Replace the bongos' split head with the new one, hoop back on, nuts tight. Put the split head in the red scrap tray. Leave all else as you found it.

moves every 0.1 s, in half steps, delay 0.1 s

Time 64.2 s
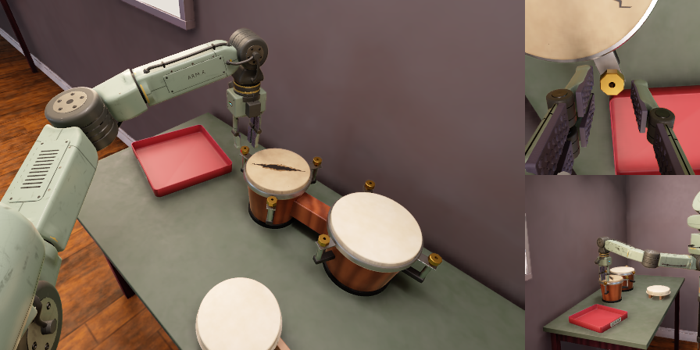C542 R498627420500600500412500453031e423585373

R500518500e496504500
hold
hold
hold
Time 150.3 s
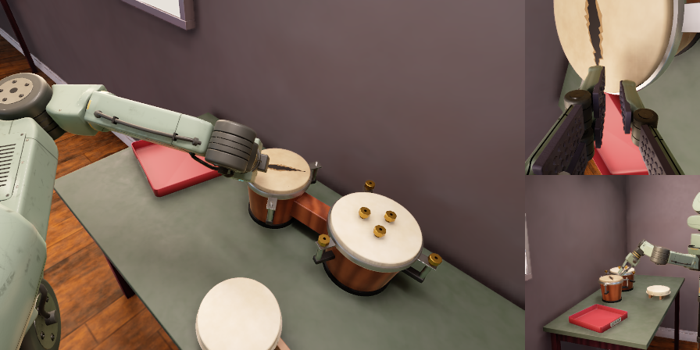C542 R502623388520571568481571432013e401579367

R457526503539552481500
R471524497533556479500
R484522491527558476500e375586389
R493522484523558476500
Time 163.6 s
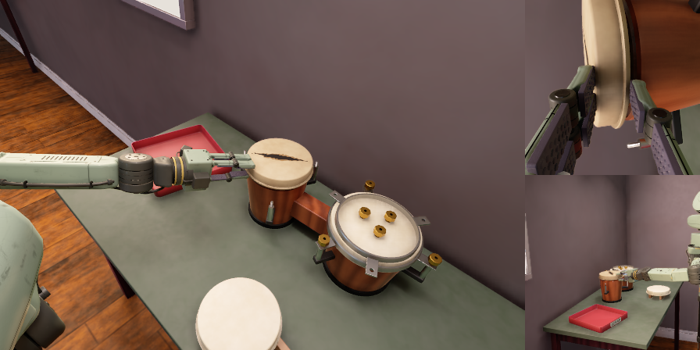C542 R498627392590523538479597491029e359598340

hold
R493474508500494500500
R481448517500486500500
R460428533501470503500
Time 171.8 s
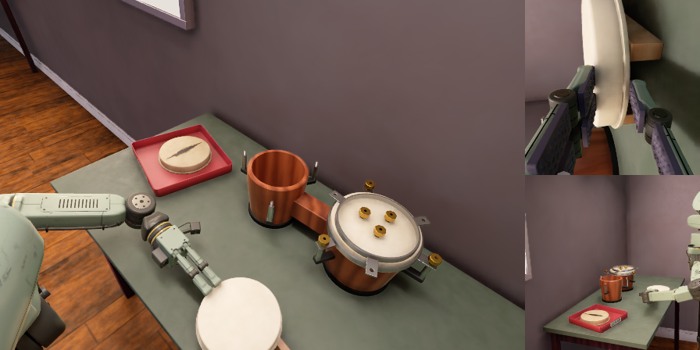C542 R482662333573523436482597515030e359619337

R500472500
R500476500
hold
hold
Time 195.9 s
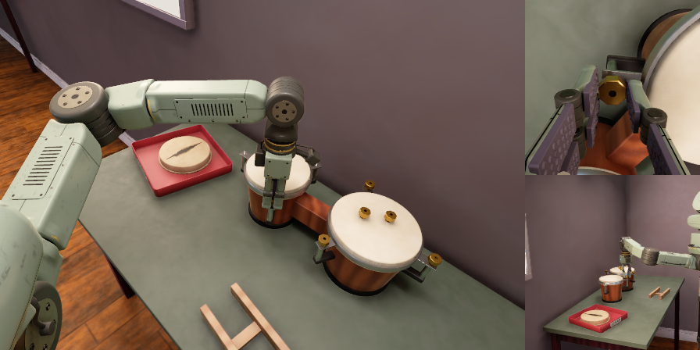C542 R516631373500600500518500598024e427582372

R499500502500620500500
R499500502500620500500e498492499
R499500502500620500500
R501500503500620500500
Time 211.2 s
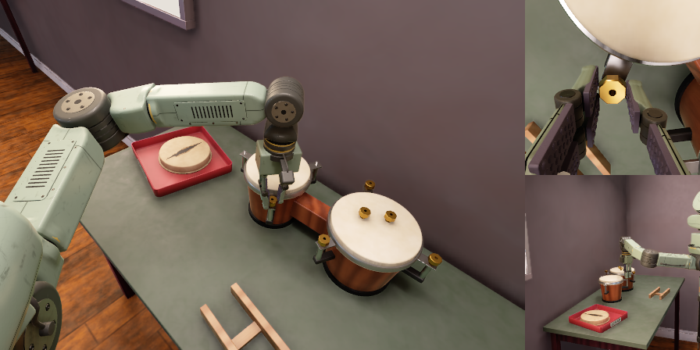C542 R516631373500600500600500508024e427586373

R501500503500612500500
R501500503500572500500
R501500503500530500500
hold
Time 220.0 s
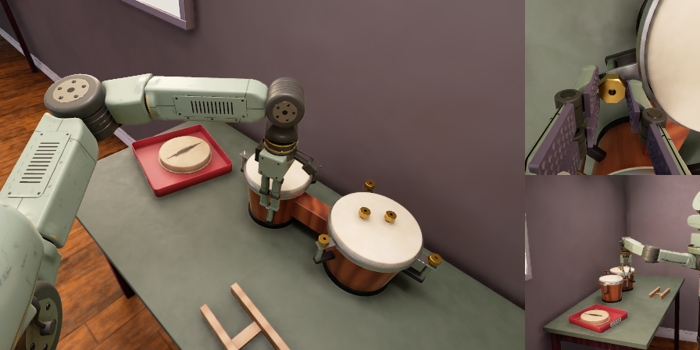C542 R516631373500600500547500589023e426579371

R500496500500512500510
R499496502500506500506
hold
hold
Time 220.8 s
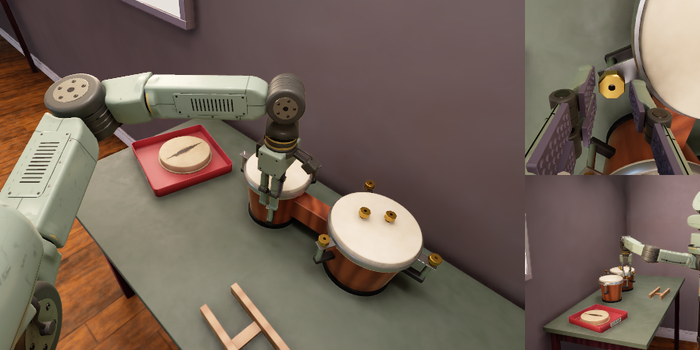C542 R517628373500600500553500585030e427578371

R555462492500452500500
R581466487500432500500
R592472484500418500500
R602474483500410500500
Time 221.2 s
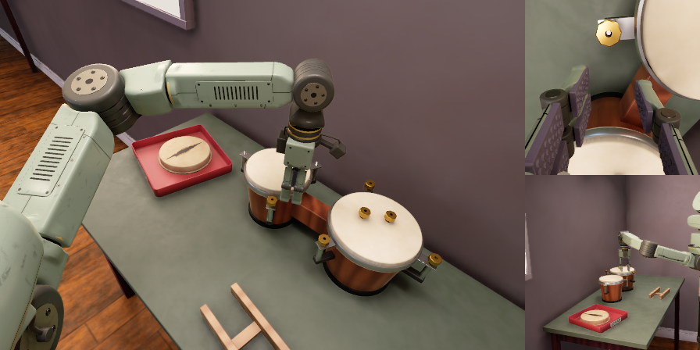C542 R529621371500600500517500599040e437573369

R604480484500408500500
R604484484503408499500
R604486484503408499500
R605490482501408498500
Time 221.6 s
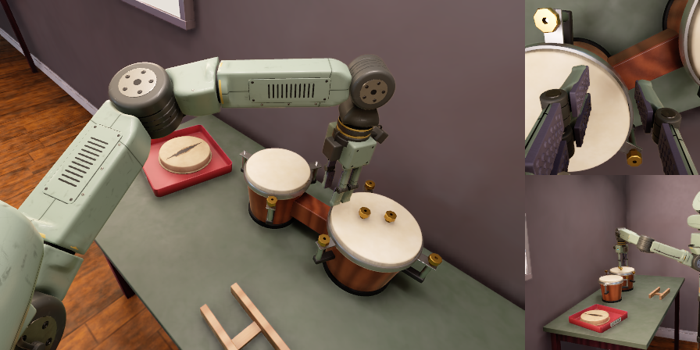C542 R551616367499600500453500588040e459568363

R607494483501406498500
R604502484501408498500
R599508485503412499500
R578518489502430501500
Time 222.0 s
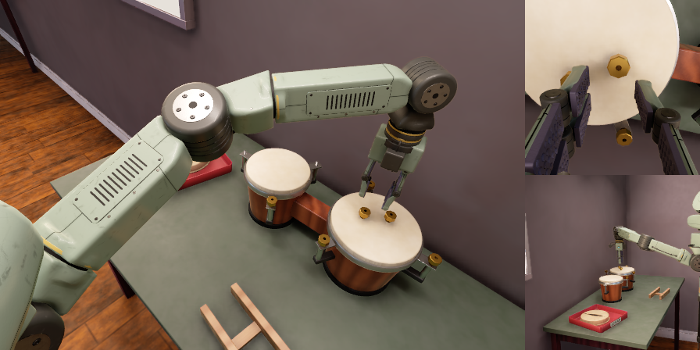C542 R572615363500600499408500540040e482569350

R552522493503452499500
R523518500501478498500
hold
hold
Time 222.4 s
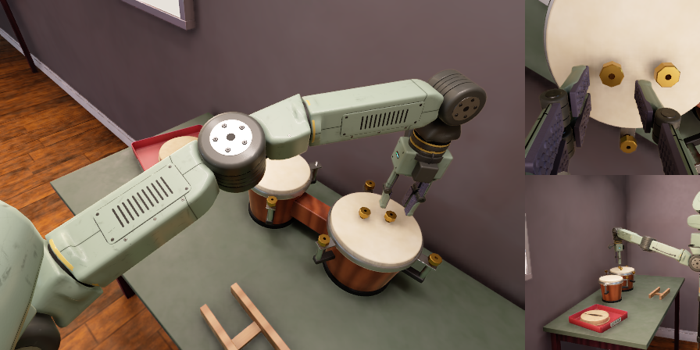C542 R582619362500600499401500512040e496573339

R500500500
R500502500500496500494
R501508498500478500500
R501518498502462501500
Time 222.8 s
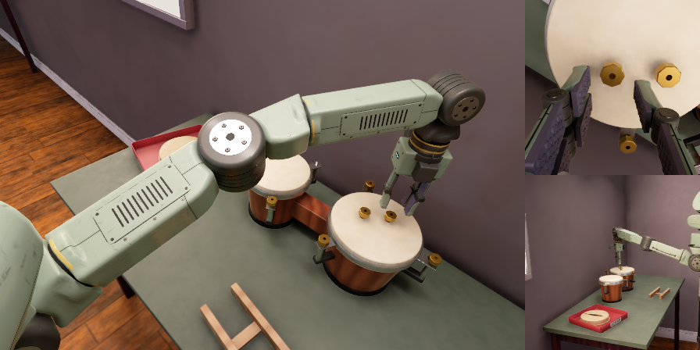C542 R582619362500600500400500509035e496574339

R501524498502454501500
R499526497500458500500
R499526497500472500500
R501522498500488500486
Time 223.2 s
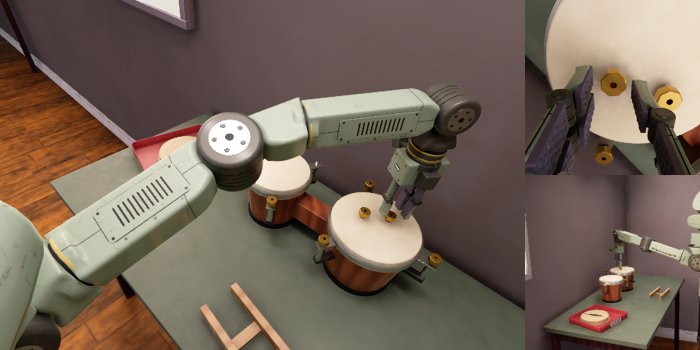C542 R582624361500600500402500479034e495575341

R501514498
R500504500
hold
hold
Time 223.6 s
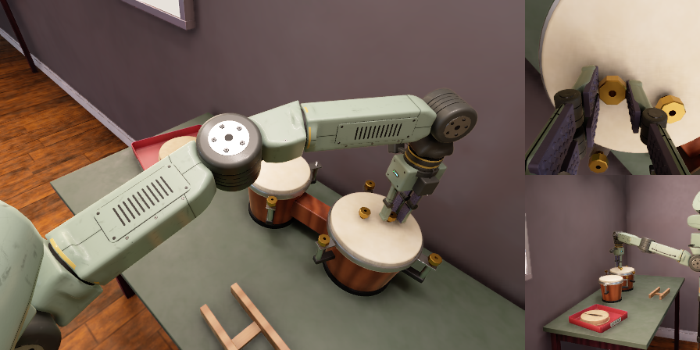C542 R582626361500600500403500477024e494576342

hold
R500500500500500500494
hold
hold
hold
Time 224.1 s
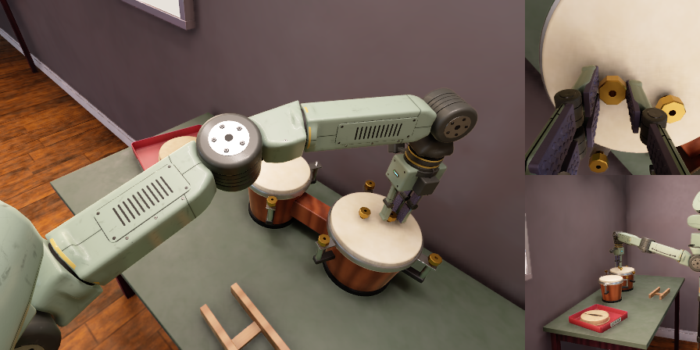C542 R582626361500600500403500477024e494576342

hold
R500480500
R496464502500496500500
R487458515501484498500
R476468534500468500500
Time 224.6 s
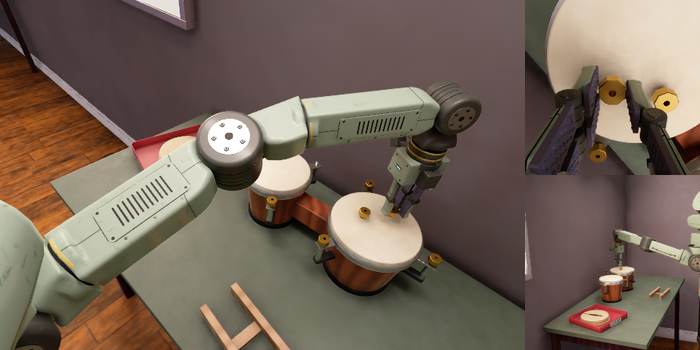C542 R581621362500600500403500474024e495574341

R461478560498446499500
R450488575498430499500
R442494589500420500500
R441500586500418500500
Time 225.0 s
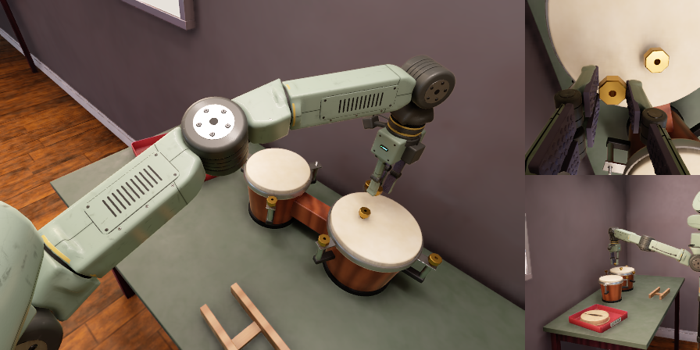C542 R572617375500600500422500437024e489571345

R441504586500418500500
R438506591500414500500
R439510590500416500500
R439514590502416501500
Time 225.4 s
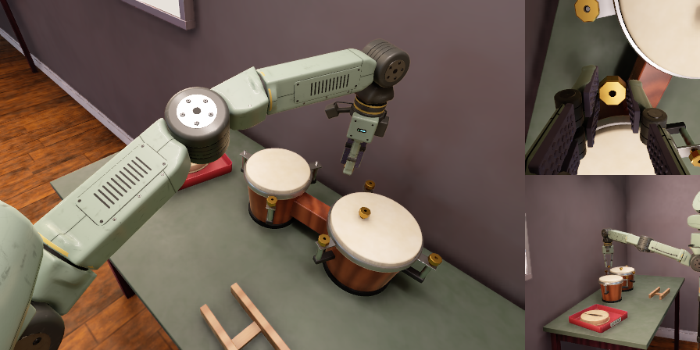C542 R560618393501600500471500404024e481571352

R445520584502422501500
R452524572500432500500
R467528550500452500500
R481528528500474500500
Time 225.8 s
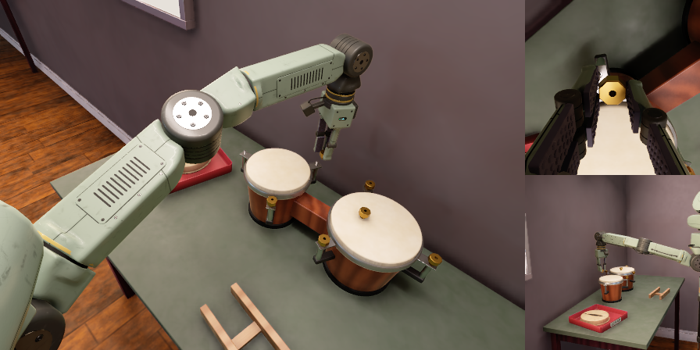C542 R549623410500600500524500403024e478575356

R493520512500488500500
hold
hold
hold
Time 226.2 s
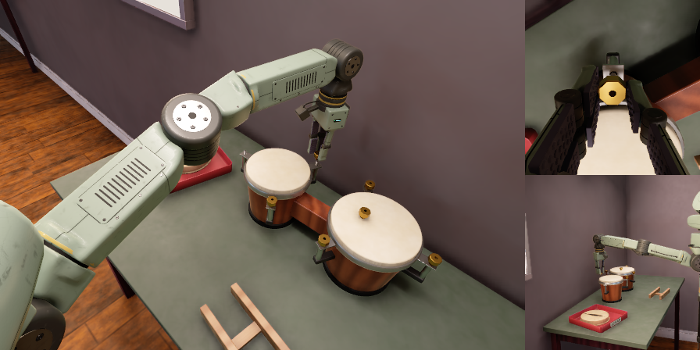C542 R548626412500600500532500405024e477577357

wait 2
R501504498
R501510498
R500512500
R500512500
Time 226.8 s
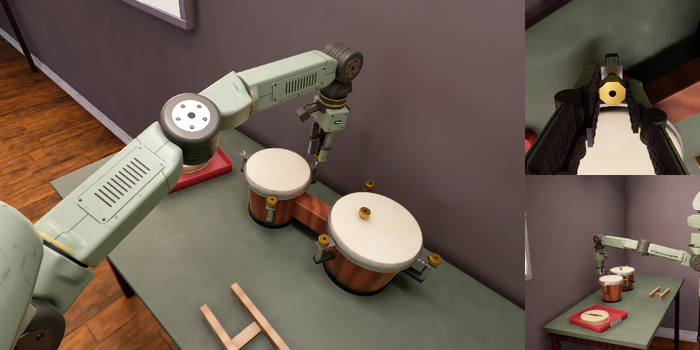C542 R548627412500600500532500405024e477577357

R500510500
R500510500
R500510500
R500510500500508500500
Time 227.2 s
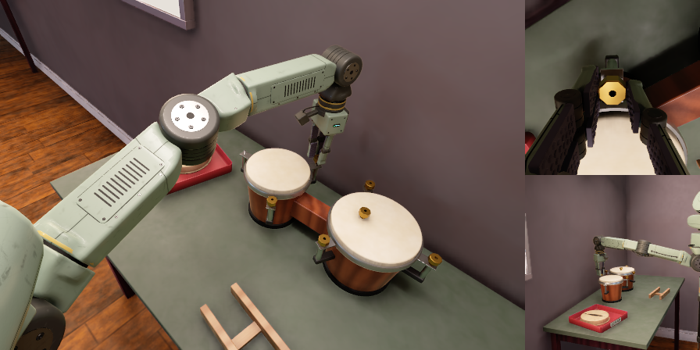C542 R548629412500600500532500405024e476578358

R500508500500548500500
R500504500500594500500
R500500500500618500500
R500500500500622500500
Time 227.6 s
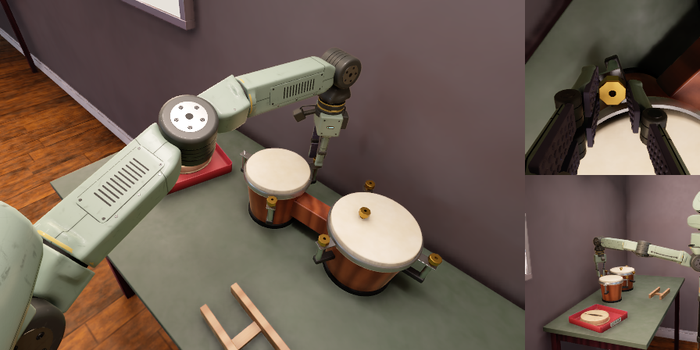C542 R548631412500600500488500401024e475579358

R500500500502620501500
R500500500500622500500
R500500500500622500500
R501502498500622500500
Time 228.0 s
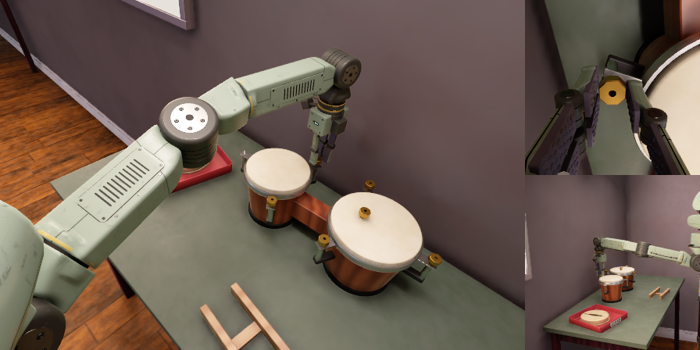C542 R548631412500600500416500445024e476580359

R500502500500622500500
R500502500500620500500
R500502500500624500500
R500502500500620500500
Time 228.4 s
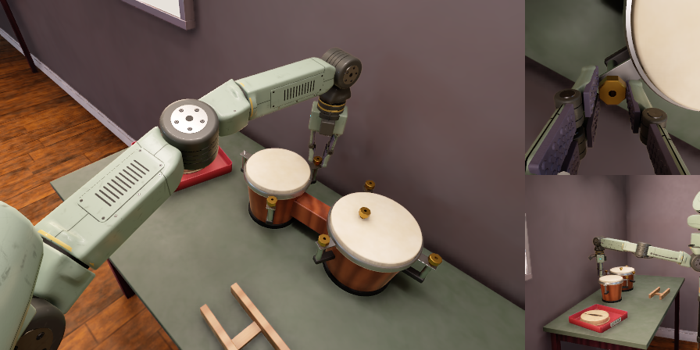C542 R548631412500600500404500529024e476580359

R500502500500622500500
R500502500500620500500
R500502500500624500500
R500502500500614500500
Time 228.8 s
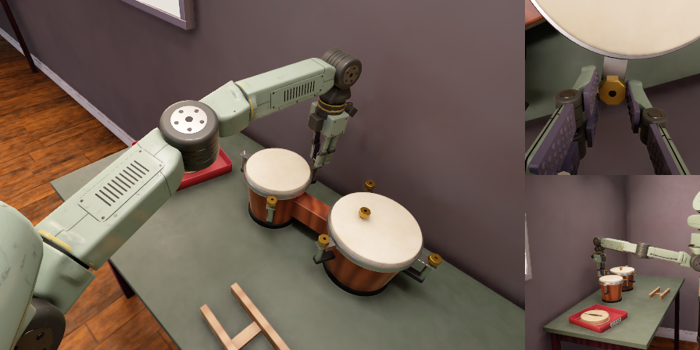C542 R548631412500600500461500592024e476581359

R500502500500574500500
hold
hold
R500502500500500500500
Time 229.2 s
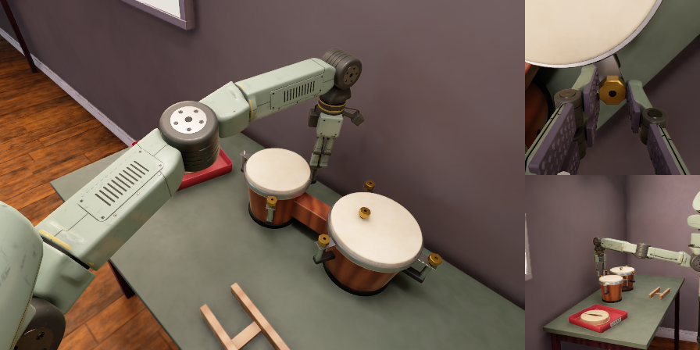C542 R548631412500600500504500600024e476582359

R500502500500500500510
R500502500500494500506
R500502500500482500500
R500500500500444500500
R500498500500404500500
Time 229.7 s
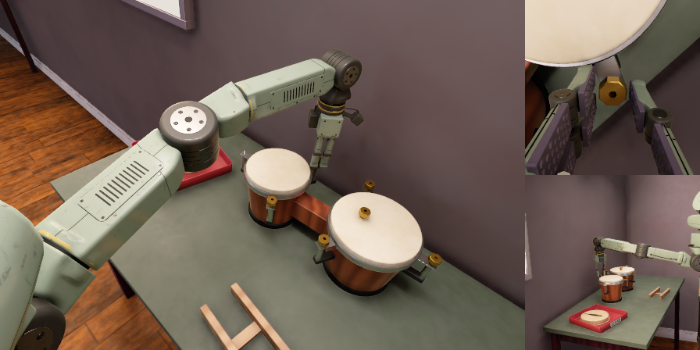C542 R548631412500600500498500600030e476582359

R500498500500384500500
R500498500501380498500
R500498500501380498500
R500498500500380500500
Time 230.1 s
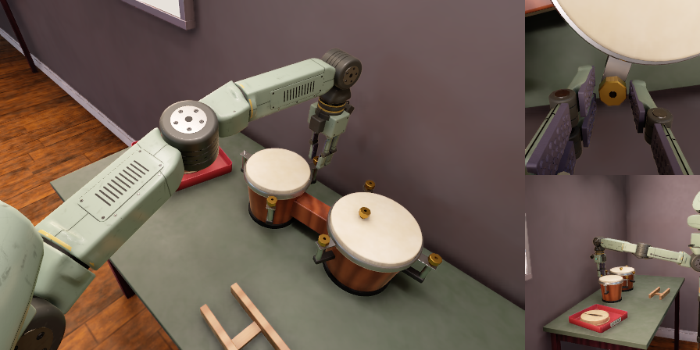C542 R548631412500600500430500572030e475581359

R500500500500378500500
R500500500500380500500
R500500500500380500500
R500500500500380500500
